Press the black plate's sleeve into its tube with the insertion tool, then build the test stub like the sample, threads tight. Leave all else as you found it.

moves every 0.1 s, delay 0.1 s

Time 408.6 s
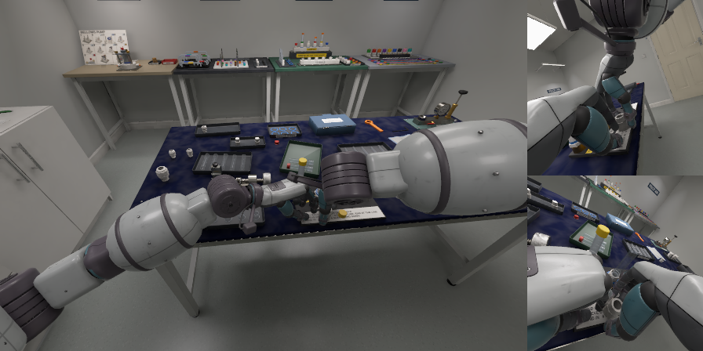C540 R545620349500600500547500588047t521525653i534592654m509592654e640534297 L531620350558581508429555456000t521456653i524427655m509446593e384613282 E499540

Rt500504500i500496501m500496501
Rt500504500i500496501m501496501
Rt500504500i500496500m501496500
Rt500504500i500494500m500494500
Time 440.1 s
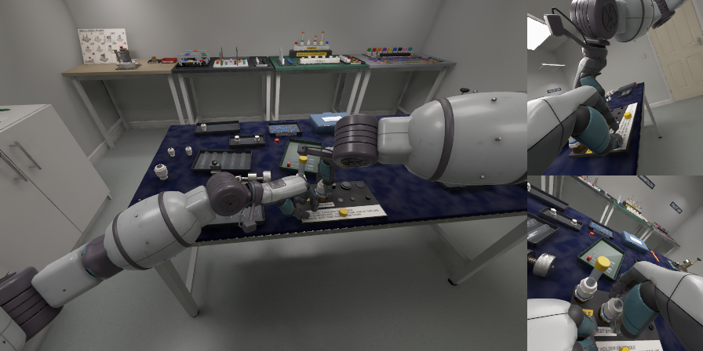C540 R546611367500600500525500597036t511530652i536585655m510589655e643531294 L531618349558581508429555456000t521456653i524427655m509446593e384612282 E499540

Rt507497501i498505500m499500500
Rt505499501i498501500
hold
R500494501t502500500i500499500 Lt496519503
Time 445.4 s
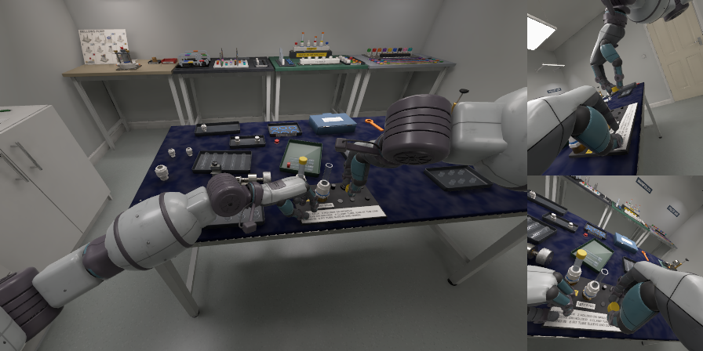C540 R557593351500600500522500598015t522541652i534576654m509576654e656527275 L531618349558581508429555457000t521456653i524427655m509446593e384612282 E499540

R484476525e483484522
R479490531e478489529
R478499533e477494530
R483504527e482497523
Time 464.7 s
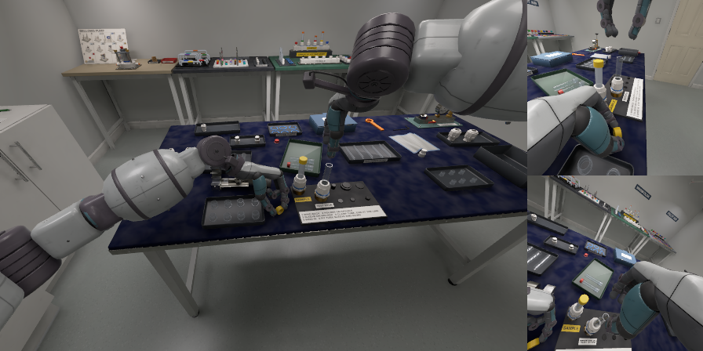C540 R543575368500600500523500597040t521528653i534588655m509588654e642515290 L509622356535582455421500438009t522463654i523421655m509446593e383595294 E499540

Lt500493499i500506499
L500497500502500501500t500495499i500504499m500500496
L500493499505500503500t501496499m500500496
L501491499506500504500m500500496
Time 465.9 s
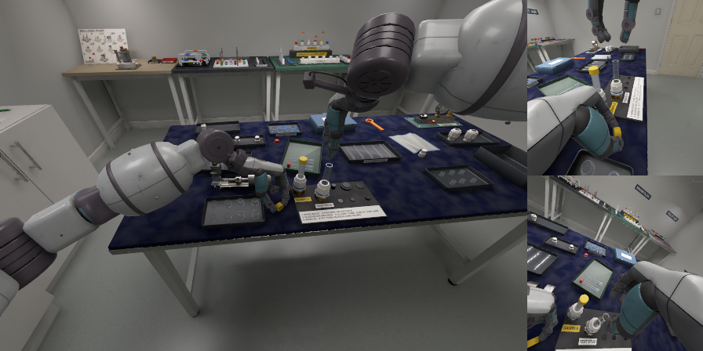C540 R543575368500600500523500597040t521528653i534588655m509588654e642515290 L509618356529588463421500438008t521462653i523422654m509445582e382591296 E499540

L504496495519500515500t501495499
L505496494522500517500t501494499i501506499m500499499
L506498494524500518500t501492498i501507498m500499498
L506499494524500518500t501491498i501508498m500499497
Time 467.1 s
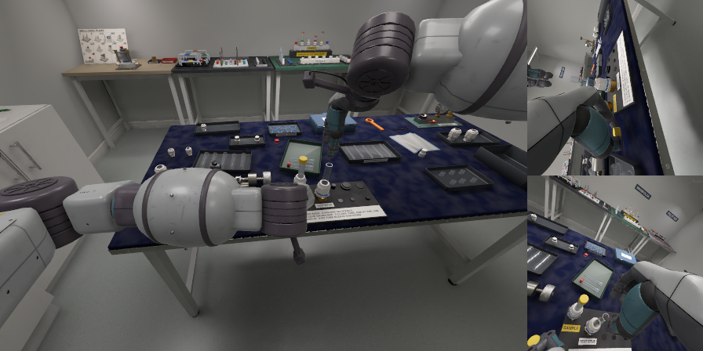C540 R543575368500600500523500597040t521528653i534588655m509588654e642515290 L512618353459574553421501438007t521461653i524422655m509444579e400579312 E499540

L501511498511500510500
L500512499505500504500
L500508500501500501500t502491498i501509497
L500503500t501495499i500506498
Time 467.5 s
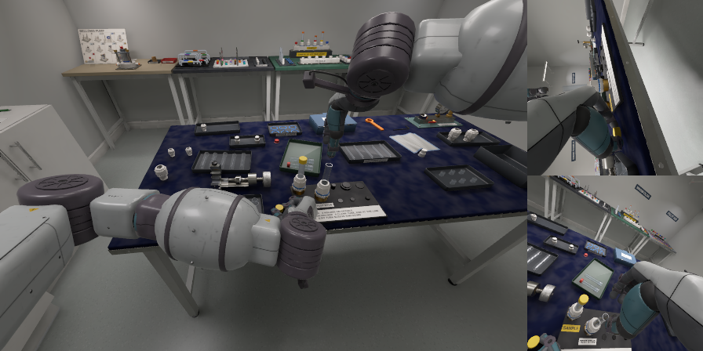C540 R543575368500600500523500597040t521528653i534588655m509588654e642515290 L512622353449556565421500438007t521461653i524422655m509444579e406580315 E499540

Li500505499m500500501
Lt501495499
Lt501496499i501504499
Lt500499500i500502500
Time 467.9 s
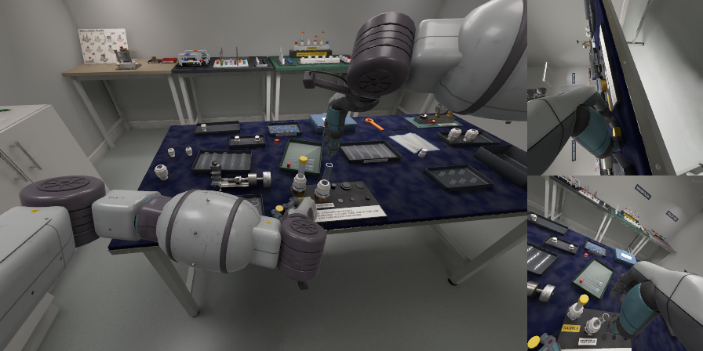C540 R543575368500600500523500597040t521528653i534588655m509588654e642515290 L512623353449556565421500438008t522461653i523422655m509444580e407580315 E499540

Lt500501500i500500499m500500499
hold
Lt500501500i500499500
Lt500501500i500499500
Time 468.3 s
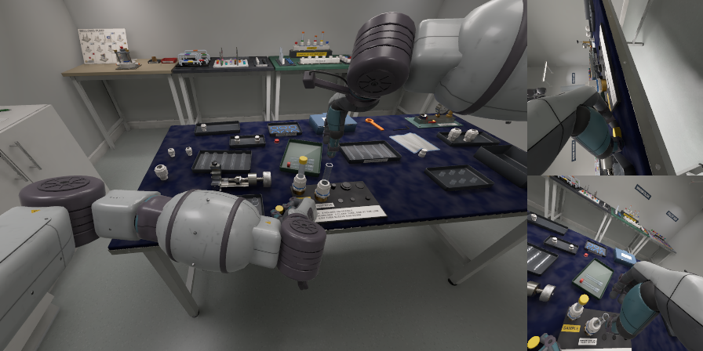C540 R544575368500600500523500597040t521528653i534588655m509588654e642515290 L512623353449556565421500438010t522463653i523421654m509444579e407580315 E499540

Lt500503500i500497500
Lt500507500i499494500m500501504
Lm500500507
Lm500500507
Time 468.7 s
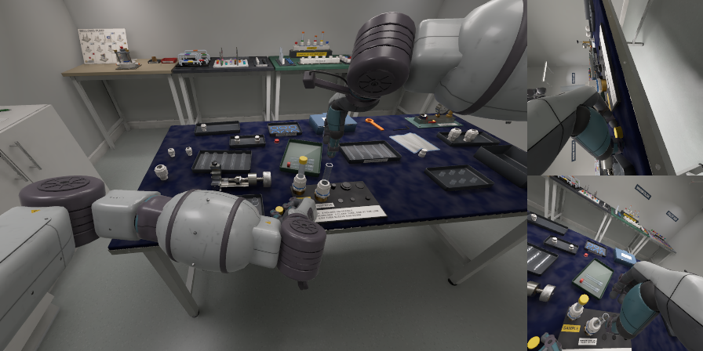C540 R544575368500600500523500597040t521528653i534588655m509588654e642515290 L512623353449556565421500438015t522466653i523417655m509444580e407580315 E499540

Lm500500507
Lm500499504
Lm500500503
Lm499500503
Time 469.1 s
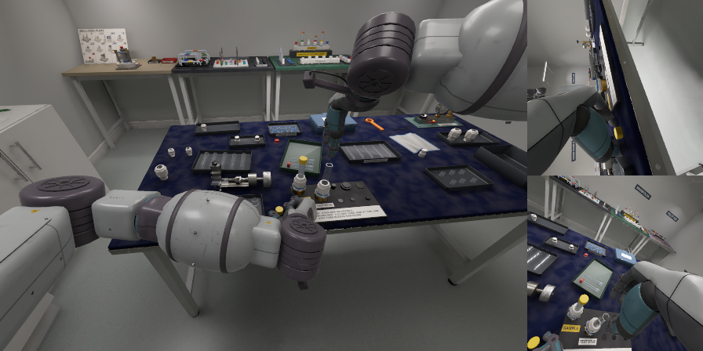C540 R544575368500600500523500597040t521528653i534588655m509588654e642515290 L512623353449556565421500438020t522470653i522414655m509445589e407580315 E499540

hold
hold
L498488499498501498500t500499500i500502500m500501502
L494475500494502496500t500495499i501505499m500501500e484485499
L481465506489506494500t500499500i500501500m500501501e459473491
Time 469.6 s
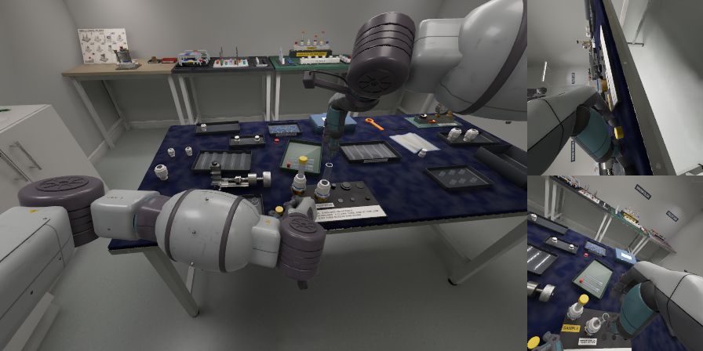C540 R543575368500600500523500597040t521528653i534588655m509588654e642515290 L512621352450557565421500439020t522470653i522414655m508445592e406579314 E499540

L466461512484511491500t500496499i500504499m500500499e435469476
L454460518481514489500t500501500i500499500m500500501e422470462
R497500498 L448463522480515489500t500498500i500502500e426474455
R491500493 L447469527480514490500t500495499i501505499m500500497e439476457
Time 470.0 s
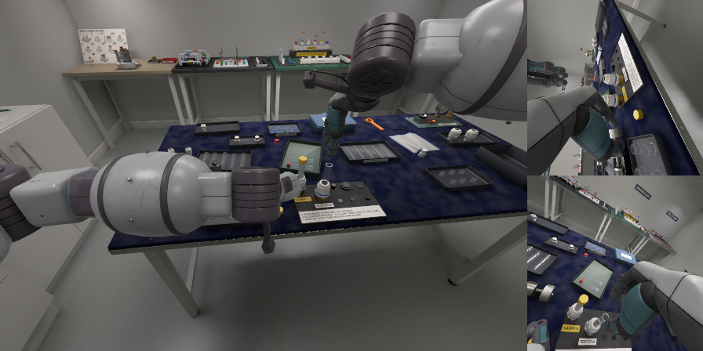C540 R544575368500600500523500597040t521528653i534588655m509588654e642515290 L500606356466575557413498451015t522467652i523417654m508446592e382567306 E499540

R484501488 L448474531481513492500t500491498i501509498e456488464
R475503482499499500500 L447478534482512493500t499503501i499497501m500500501e471494473
R467505477 L447484537483512494500
R463511477e477493521 L449491543486511495500
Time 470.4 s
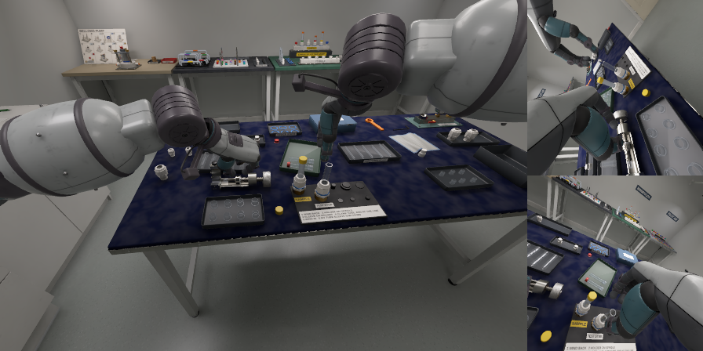C540 R538575364500600501523500597040t521528653i534588655m509588654e639514293 L481596366484590541405498468006t522461651i524423653m508446589e362561290 E499540

R462518481 L454501547489510496500
R466527488 L460510547493509498500
R471535493 L466515546495508500500
R480540496e479515520 L475514537497506501500
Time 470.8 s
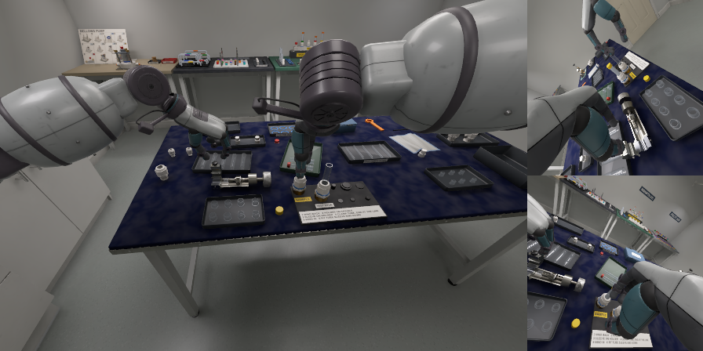C540 R521583354500600500522500598040t521528653i534588655m509588654e629514303 L458594386497597524401501486017t521468653i523416655m508446592e362561290 E499540

R488543497e485517515 L482510526498504500500
R495544498e491522511 L489505514500503501500
R499543499e496523507 L496502506
R501536499
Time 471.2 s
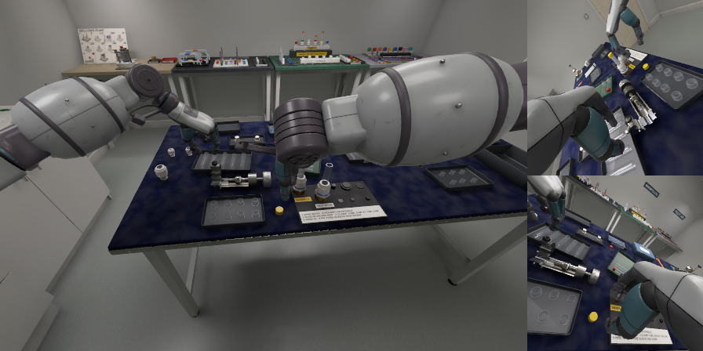C540 R515601352500600500522500598040t521528653i534588655m509588654e622522310 L449599398499598520400501494017t521468653i523416655m508446592e368563295 E499540

R500525500 L500501501
R500514500
R500506500
hold
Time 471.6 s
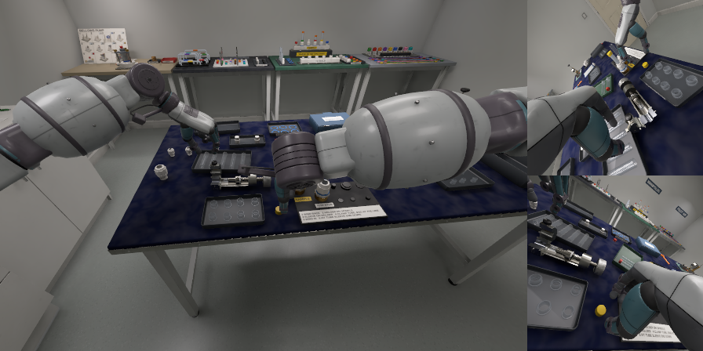C540 R515613352500600500522500598040t521528653i534588655m509588654e621528312 L449599398498598521400500494017t521468653i523416655m508446592e368562295 E499540

hold
L500500500
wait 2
R492509502
R486518504500501499500e482507513
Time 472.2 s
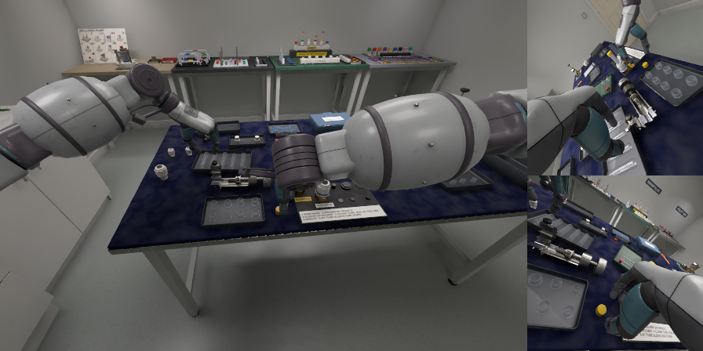C540 R515613352500600500522500598040t521528653i534588655m509588654e621528312 L449599398498598521400500494017t521468653i523416655m508446592e368562295 E499540

R489522503e485508511
R496520501e494510505
R501512500e500508501
R501503500e501502500
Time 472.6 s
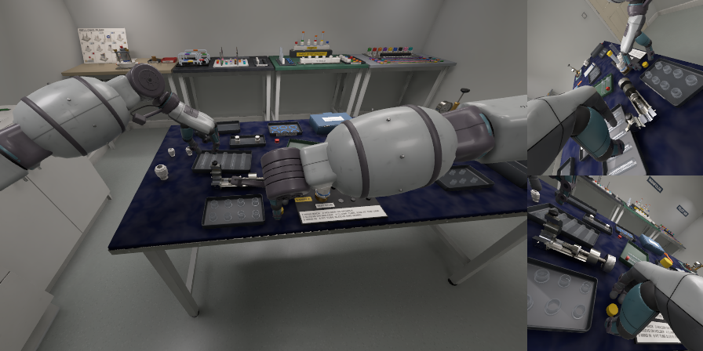C540 R511621353501600499523500597040t521528653i534588655m509588654e615533316 L449599398498598521400500494017t521468653i523416655m508446592e368563295 E499540

hold
hold
Rt500502500i500498500m500498500
Rt500506500i500494500m500495500
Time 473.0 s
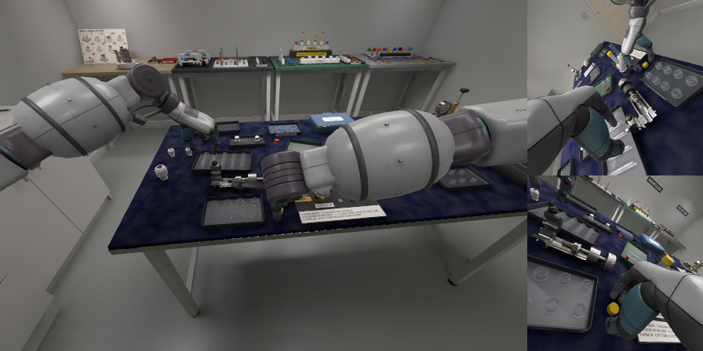C540 R511622353500600500523500597040t521528653i534588655m509588654e615533316 L449599398498598521400500494017t521468653i523416655m508446592e368563295 E499540

Rt500509500i500491500m500492500
Rt500511500i500489500m500490500
Rt500507500i500494500m500495500
Ri500495500m500495500
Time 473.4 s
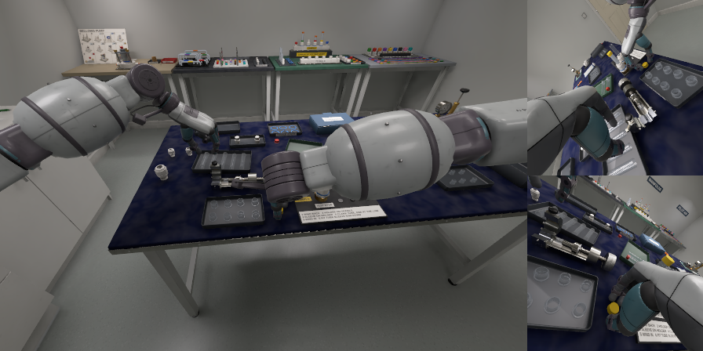C540 R511622353500600500523500597024t521535654i534579655m509580655e615533316 L449599398498598521400500494017t521468653i523416655m508446592e368563295 E499540

Rt500501500i500498500m500499500
Rt501506498i499496499m500497499
Rt501510497i499495498m500496498
Rt501513497i499494498m500495498
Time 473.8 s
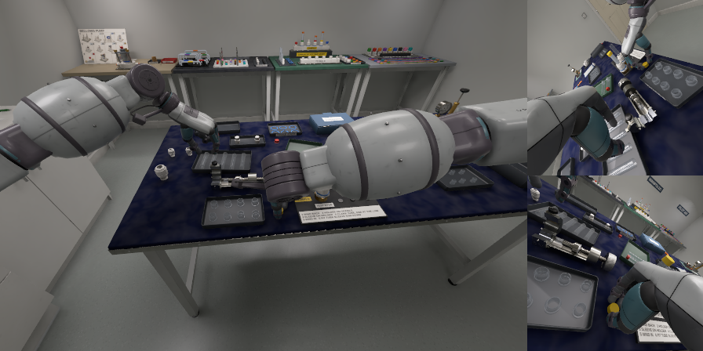C540 R511622353500600499523501597018t521538654i534575655m509576654e615533316 L449599398498598521400500494017t521468653i523416655m508446592e368563295 E499540

R500499500t501510497
R500489499
R500477500t501510497i499494498
R503463501e508478493
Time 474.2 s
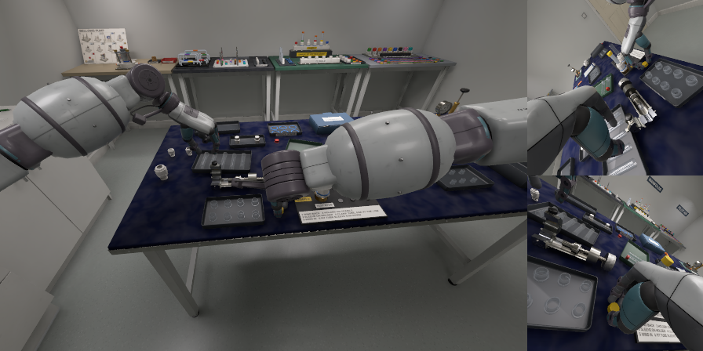C540 R511621353500600500523500597015t521540653i534575655m509575654e615532315 L449599398498598521400500494017t521468653i523416655m508446592e368563295 E499540

R507455500e511472489 Le500500500
R510449500e514472486
R513448501e515473484
R517448504e518475481
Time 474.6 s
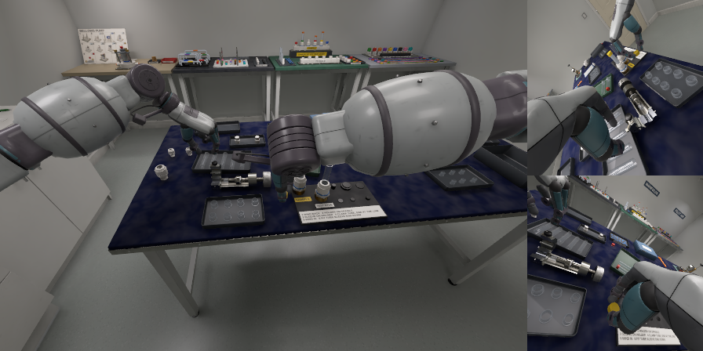C540 R514603353500600500523500597015t521540653i534575655m509575654e620523311 L449599398498598521400500494017t521468653i523416655m508446592e368563295 E499540

R523454506e522481478
R533466512e528489474
R541480518500500500500e531497472
R545492521e532506472
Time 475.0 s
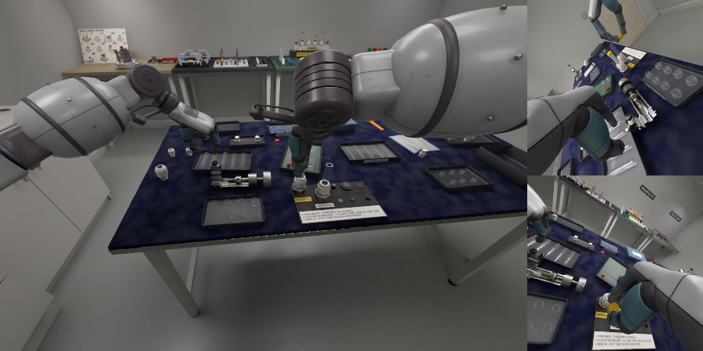C540 R522584355500600500523500597015t521540653i534575655m509575654e630514302 L449599398498598521400500494017t521468653i523416655m508446592e368563295 E499540

R545499521e528508474
R537505518
R525506513
R513506506
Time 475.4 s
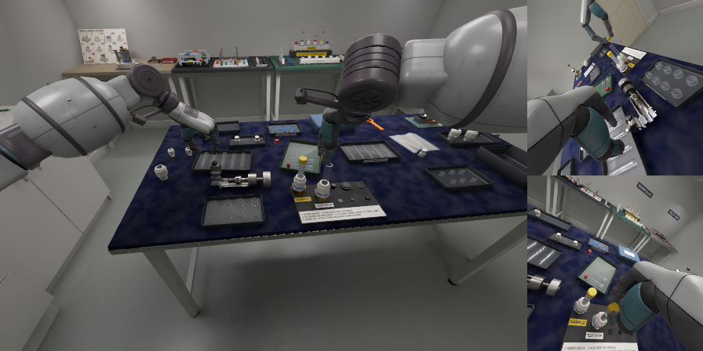C540 R542581365500600500523500597015t521540653i534575655m509575654e642517291 L449599398498598521400500494017t521468653i523416655m508446592e368563295 E499540

R504504502
R500503500
hold
hold
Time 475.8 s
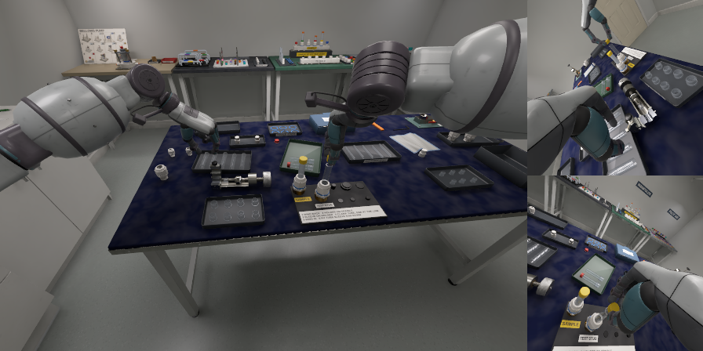C540 R546583367500600500523500597015t521540653i534575655m509575654e644519289 L449599398498598521400500494017t521468653i523416655m508446592e368563295 E499540

hold
R499502497506500499500
R498504494512500497500
R498505493514500497500
